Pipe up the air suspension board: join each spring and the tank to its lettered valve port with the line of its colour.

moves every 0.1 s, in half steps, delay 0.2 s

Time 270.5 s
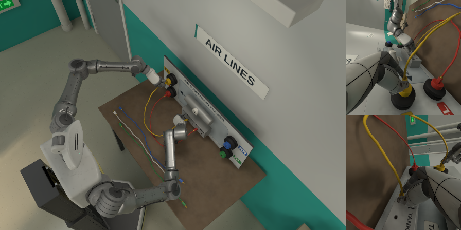C560 R522902469558564551435500576002t516538635i517561637m507549567r489547560e495871341 L485863517564569535451502587001t517461633i517436637m507451568r489453560e360813502

R511504504505498493500t507542479 L505508503513504481500t509470486i507533485
R508500504t507541479 L507504505507504489500t509467484i508536482
Rt507540479 L508500504502504496500t510464481i509539479
Rt507541479 Lt510464481
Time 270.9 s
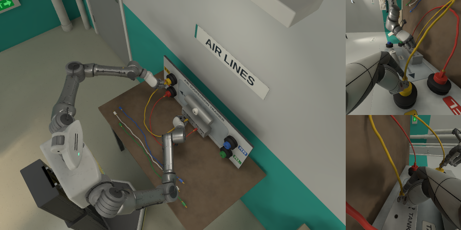C560 R523903469560559553434500575001t517539635i517562637m507549567r489547560e494873340 L486864518571559538453500588000t517460633i517436637m507451568r489453560e356817502

Rt507540480 Lt510464481
Rt507540480 L506498501t510465482
Rt507540480 Lt510465482
Rt507540480 Lt510465482
Rt507540480 L507498502t510465482
R506500501502498499500t507540480 L509498505t510465482
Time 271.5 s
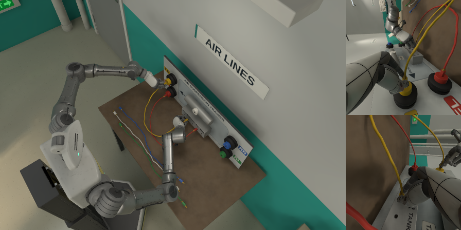C560 R523903469560559553434500575001t517539635i517562637m507549567r489547560e494873340 L486864518572559537454500589000t517459633i517436637m507451568r489453560e357818502

R503500497503496497500t507540480 L515498509502500499500t510465482
R500500497503496497500t507540480 L520500512503500497500t510465482e521506501
R502500499503496497500t507540479 L523500515503500497500t504467483i509542476
R503500500t506537482i508459479 L520500512t504467483i509542477
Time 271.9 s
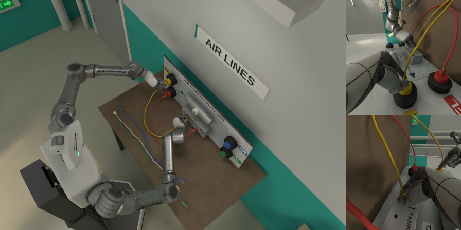C560 R523903469560558555432500574001t517539635i517562637m507549567r489547560e495874339 L487865519572558538454500589000t517459633i517436637m507451568r489453560e358819502

R508498504t505532486i507464483 L519498510502500499500t504467484
R515500509t506535483i508461480 Lt504468484
R521500514t507539481i509457477 L516500507t504468484
R525500515t507540479i510456475 L513500503t504468484
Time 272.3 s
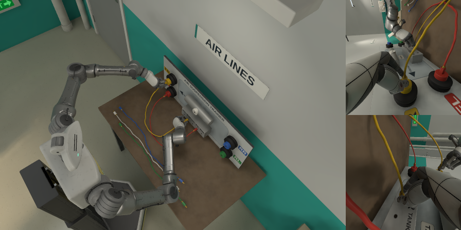C560 R523903469560557556432500573001t517539635i517562637m507549567r489547560e495873339 L487864520573557538455499589000t517458632i517435637m507451568r489453560e359819502

R527500517t505540480i509455475 L506498498t504468484
R521498514t505540480 L502498493t504468484
Rt505540480 L498498491t504467484
Rt505540480 Lt504467483i509541477
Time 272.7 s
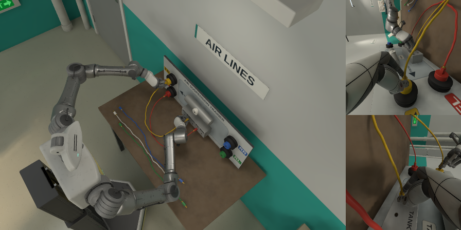C560 R525903470560558556432500573000t517539634i517562637m507549567r489546560e496872340 L487864519573557538454499589000t517459633i517436637m507451568r489453560e358819502

R516498510t505540480 Lt504466482
R509498505t505540480 Lt504466483
R503498500t505540480 Lt504466483
R499496498t505540480 Lt504466483
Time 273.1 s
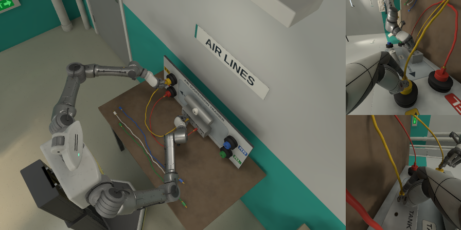C560 R525903470560558556432500573000t517539634i518562637m507549567r489546560e496872340 L487864519573557538454499589000t517460633i517436637m507451568r489453560e357819502

R495496497t505540480 Lt504466483
Rt505540480 Lt504466483
Rt505540480 Lt504466483
Rt505540480 Lt504470486i508538481
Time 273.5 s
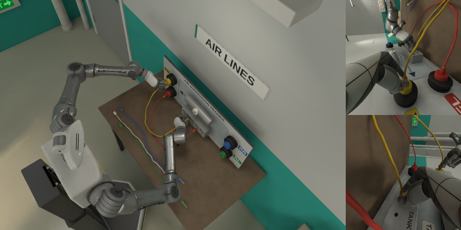C560 R524903470560557556432500573001t517539635i517562637m507549567r489546560e496873339 L487864519573557538454499589000t517460633i517436637m507451568r489453560e357818502

Rt505540480 Lt502477491i506530487m500500499r500500499
Rt504529488i506467485 Lt501486495i503520493
R497496497t501509497i502490497 L501498494t500495499i501506499m500501500r500500499
R499496498t500500499i500501500 L501496494t500499500i500499500m500500501r500500501
R499492498t500500499 L501494494t500500499r500500501
R497488497t500500499i499501500 L499488493i500499499
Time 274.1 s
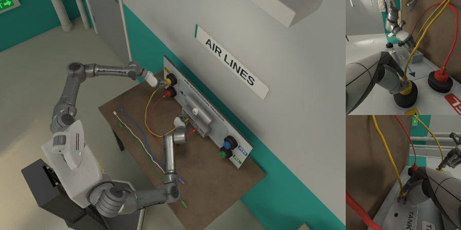C560 R524903470560557556432500573003t516537635i518563637m507549567r489546560e496873339 L487864519573557538454499589003t517462634i517435637m507451567r489453559e356818502

R496478493t500501500i500501500 L496478493t500499499
R494472487498502501500t500498500i500503500 L491472492501496502500t500501499i500496499
R497470477497506503500t499495500i499507498m500500502r500499504 L482472494500488503500t499506500i499493499m500500502r500502503
R501472466495510504500t499493500i499508498m500498507r500497507 L472474497497482505500t498510501i499491500m500503505r500501505
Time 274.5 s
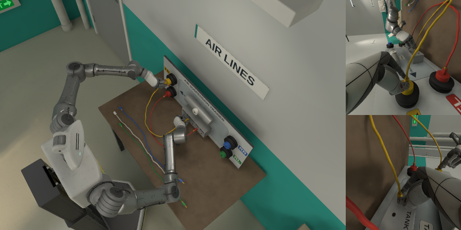C560 R524899469560557556432500573005t516536634i517564637m507549568r489546560e497872338 L486861518572557539453499588004t517462633i517434636m507451568r489453560e355815502

R502476455494514505500t499491500i499508499m500496507r500498508 L463478499496474508500t498511501i499492500m500501505r500501506
R503478446494518508500t499492500i500507500m500499505r500499506 L458482499496468508500t499507501m500501507r500501506e472456500
R505478439494520508500t499495500i500504500m500501504r500500504 L454486494495466507500i500498500r500501505
R504480435494522505500t500499500m500501505r500500503e483522473 L450492489495466507500m500499504r500502504
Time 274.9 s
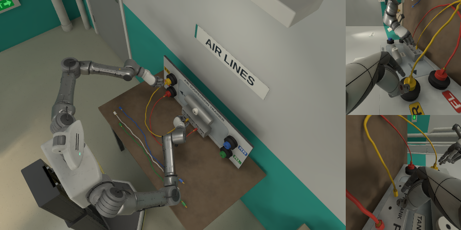C560 R524894460563562547440501580017t515527634i517574636m507546575r489544568e496875333 L478857519560562550438498578019t515474634i516424636m507452574r489455567e348805502

R502484423494526502500m500499504e474528465 L441504484498464507500m500500502
R502488411494530499500m500500502e467534457 L431514476501464504500m500500502r500501502
R500492402496532498500m500500501 L429522467504464502500
R497496399497532497500 L433530462506466501500m500500502
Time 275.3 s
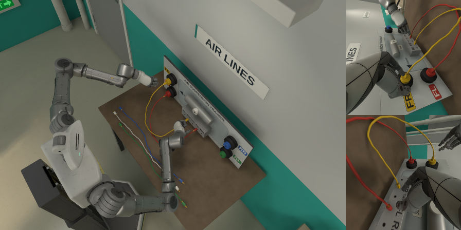C560 R525891443568565532455503589020t514526634i517576636m507547579r489544571e491881324 L465858516543566562420496560021t514475634i516423636m507453578r489457571e337812499

R498502396496532495500m500500501 L436538457506466501500
R498506396498534494500 L439542454506466501500
R496510397498534494500 L441546453506468501500
R493512397498534494500 L444550450507468499500
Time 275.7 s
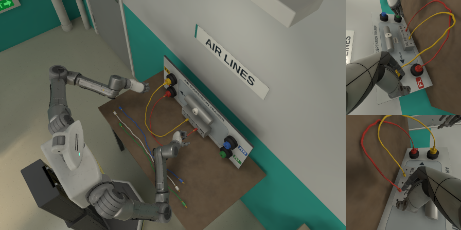C560 R525891420576564514478505597020t514526634i517576636m507547580r489544571e481889311 L450865508525564573407494537021t514475634i516423636m507453580r489457572e329825495

R493514397498534494500 L448552449507468499500
R493518397498534494500 L450554448506468501500
R493520400499534493500 L451556447506468501500
R493522400499534493500 L453558445506468501500
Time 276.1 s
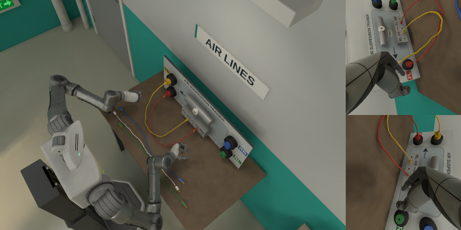C560 R524893400579562497499506600020t514526634i517576636m507547580r489544571e469894299 L439875499511561579402494518021t514475634i516424636m507453580r489457572e326842489

R492524398499534493500 L456560446506470501500e515588455
R492526398499532493500 L457560447506470501500e516582450
R492528401498532494500 L460560448506468501500
R492530401498534494500 L460564448506468501500
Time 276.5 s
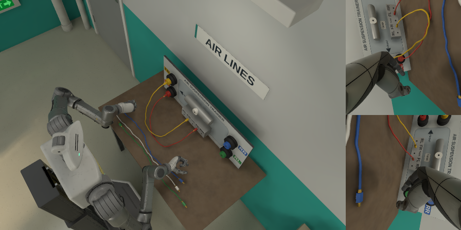C560 R522898375578558476526504596020t514526634i517576636m507547580r489544571e454897287 L427889487491557581400496492021t514475634i516424636m507453580r489457572e328860479

R493534403501534494500 L461566446506470501500i500501500
R491538404501534494500 L464566449504470499500
R492540408501534494500 L466564453504470499500
R493542418501530494500 L472562456504472499500e507556427
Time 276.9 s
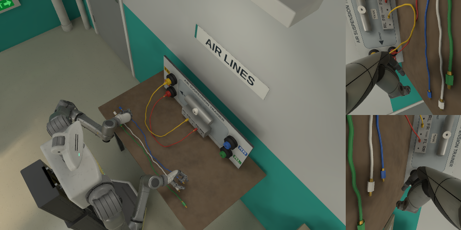C560 R520905353572555457550503587020t514526634i517576636m507547580r489544571e439897277 L418902476473555579405498469020t514475634i516424636m507453580r489457572e329877464

R495534440500522497500 L479548468502478499500e500548428
R496522460500514497500 L486532480502486499500e493536438
R496510480499508498500 L492514491e495520465
L497502497e500506490
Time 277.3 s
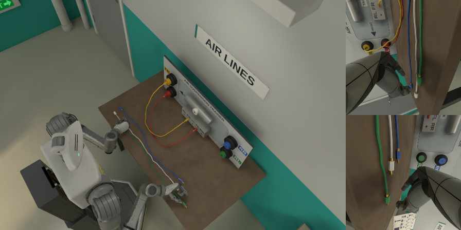C560 R519913339565554446564500577020t514526634i517576636m507547580r489544571e429896273 L412913469461554575411500454020t514475634i516424636m507453580r489457572e329887450

R498500501
hold
hold
hold
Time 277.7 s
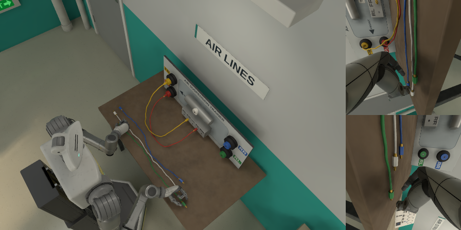C560 R519913339564554445565501576020t514526634i517576636m507547580r489544571e429896273 L412914469461553575411500454020t514475634i516424636m507453580r489457572e329888448

L497500500
L498500501
hold
hold
R499500498t500501500 L499500498i500502500
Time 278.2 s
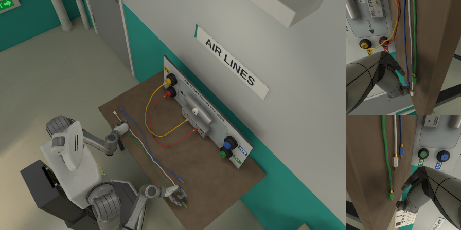C560 R519913339564554445565501576020t514526634i517576636m507547580r489544571e429896273 L412914469461553575411500454020t514475634i516424636m507453580r489457572e329888448

R502508499t501504500i500496500 L497506497500498500500t501496500i500506500
R502518499t500506499i500494499 L496516495t501495500
R500524500503500500500t502517495i502482495m500500498r500500498 L496524495500496500500
R500528500t500501500i499498500m500500501r500499500 L496526495i500505499
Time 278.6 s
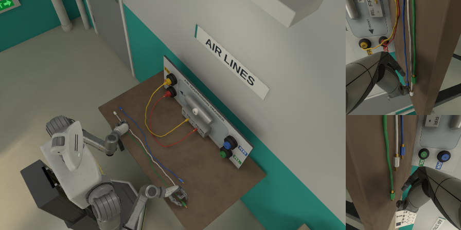C560 R519916339564554445565501576013t515530634i517571635m507547580r489544571e429896273 L412916469460553574412500453014t515471634i516429636m507453580r489457572e329888448

R500524500t500508498i501492498m500500499r500500499 L499522496t501488497i502514496m500500498r500500498
R499520498t499492502i499508502m500500501r500500501 L502520499t500499500i500500499m500500501r501500500
R499516498t499495501i499505501r500500501 L504516502i500496501
R500516500t499494502 L504516502i499492502r500500501
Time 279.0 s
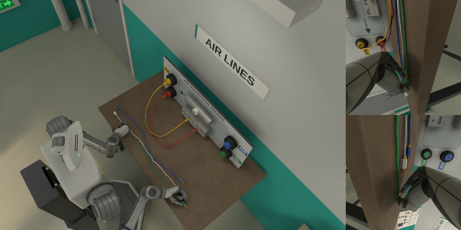C560 R519921339564554445565500576008t516533633i517567634m507547579r489544570e428896273 L412921468459553574412500452007t516466633i517435634m507453580r489457571e329889446

R502516499 L503518500i499493502
R502522499t500499500i500505501 L501524502t500501501i499491502
R502524499t500499500 Li499490502
Ri500506502 Li499489503
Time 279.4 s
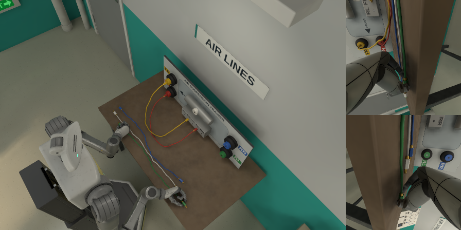C560 R519921339565553445565499576011t515530634i517568634m507547580r489543571e428896274 L412921468459552575412501452008t516468634i517436634m507453581r489457571e330889445

Lt500502501i499489503
Ri499507502 L503524503494500499500i498488503
Li498486502
Rt500501501i499504502 Lt500499500i499493502
Rt501504500i500498501 Li500500502
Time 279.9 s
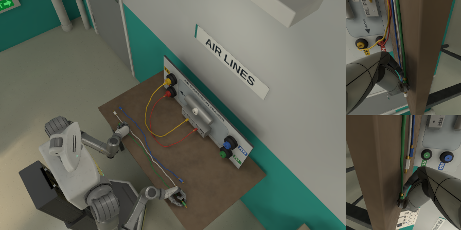C560 R519921339565553446564499577011t515530634i516568635m507547580r489543571e428896273 L412921468459552575413500451008t516468635i517435634m507453581r489457571e330890445

Rt501505500
Rt501506500i501496500 Li500499501
Rt501507500i501495500 Lt502479494i502513494m500500498r500500498
Rt502508499i501494500 Lt505462484i506529484m500500496r500500497
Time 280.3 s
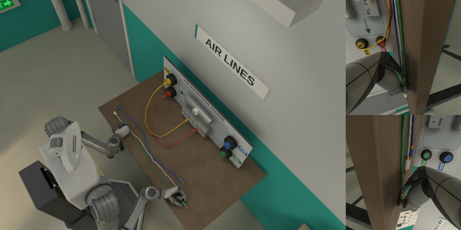C560 R519921339566553446564499577010t515530635i516567636m507547580r489543571e428896274 L413921468459552575413502451008t515469635i517438635m507453581r489457571e330890445

Rt502510499i501493500 Lt507450473i509541473r500500497
Rt502511499i501492499 Lt507451473m500500497r500500497
Ri502490499 Lt507452474i509541474m500500497r500500497
Rt502512498 Lt507453474m500500497r500500497
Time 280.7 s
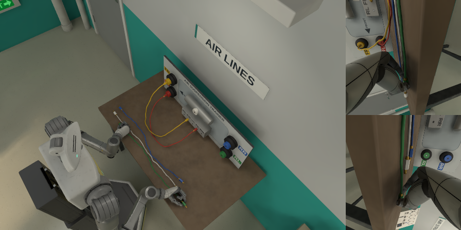C560 R518921339565553446565499576008t515532636i517564637m507547580r489543571e427896274 L412921469459552575413501451003t516464634i517438634m507452576r489457568e330890445

Rt502514498i501491498 Lt507453474m500500497r500500497
Rt503518495i503484495 Lt507453473i510542473m500500497r500499497
Rt505537486i507466485m500500497r500500497 Lt507453473m500500497r500499497
Rt508552472i511451470 Lt507453473m500500497r500499497
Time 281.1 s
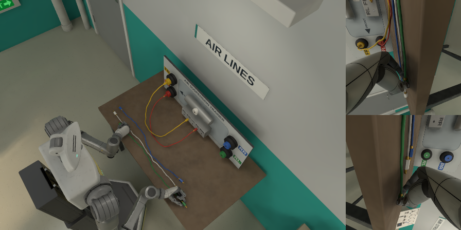C560 R518921339565553445565499576007t515532637i517563637m507547580r489543571e427896274 L412921468459552575413501452003t516464634i517438634m507452573r489456564e330890445

Rt508555468i512448465m500500496r500500497 Lt507453473m500500497r500499498
Rt508554468i512449465m500500497r500500497 Lt507453473m500500497r500499498
Rt508553469i512449466m500500497r500500497 Lt507453473r500498499
Rt508552469m500500497r500500497 Lt507453473m500499498
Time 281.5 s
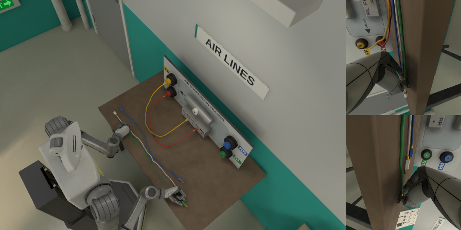C560 R519921339565552445564499576000t516537635i517561637m507547575r489543567e428896274 L412921468459552575412501452003t516464634i517438634m507452569r489455561e330890445

Rt508551469m500500497r500501497 Lt507453473
R504522499t508551469m500500497r500501497 L500522500t507453473
R504516499t508551470m500500497r500501497 L501516502t507453473
R504508499t508551470m500500497r500501497 L501508502t507453473e497496505
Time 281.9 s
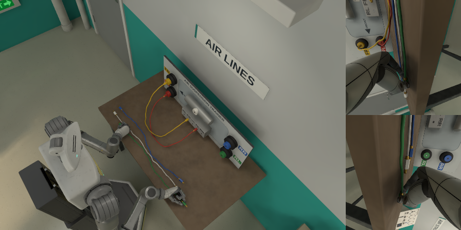C560 R518921339565553446564499577000t516538635i517561637m507547572r489544564e427896273 L412921468459552575412501452003t516464634i517438634m507451568r489453560e330890445

R504498499t508551470m500501497 L502498499t507453473
R501480502t508551470r500501499 L503480497t507454473
R498462504t507548471i512446464r500502499e508498504 L506462495t507454474
R492460506t505540478i511449470m500501498 L504460492t505462480i508538478r500500499e506504488
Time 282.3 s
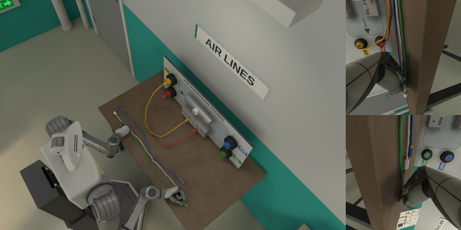C560 R519920339564554446565500576000t517541635i517565637m507548569r489545561e427896273 L413920468459554574412499452001t517461633i517437634m508451568r489453560e330889446

R493468504t503533484i509454476r500501498 L502468490t503469486i506532484m499500498r500499498e501512473
R496482501t502525489i507462483m500501498r500501498 L501482494t502476491i504524490e499510477
Rt502523491i506465486r500500499 Lt503472488i505528487m500500499
Rt503525490i506468487 Lt502478492i502521491
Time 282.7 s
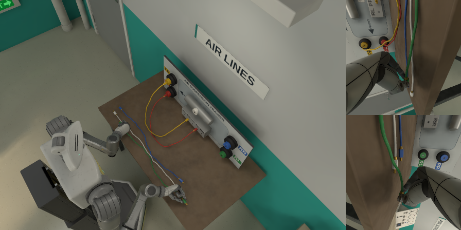C560 R518913340564554446565500576001t517539635i517563637m507549567r489547559e429896274 L414913467459554573413499452002t516462634i519438635m507451566r489453559e331891443

Rt503529489i505471488m500500501r500500501 L499502498t503477491m500500501r500500501
R497500500t504530488 Lt503477492
Rt503530488 Lt503477492i504520492r500501501
Rt503530488 L499502498t503477492m500500501
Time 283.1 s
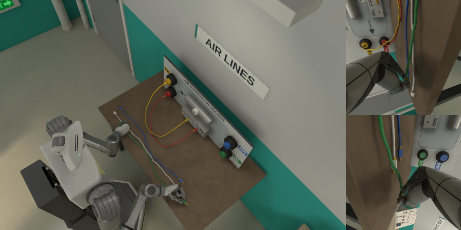C560 R518913340564554446565500576002t516537636i517561637m507549567r489547559e429896275 L414913467459554574413499452003t516463634i517438635m507451567r489453560e331891443

R497502500t503530489 Lt503477491
Rt503530489 Lt503477491i502521491
Rt503530489 Lt503477491
Rt504530488 Lt503478491
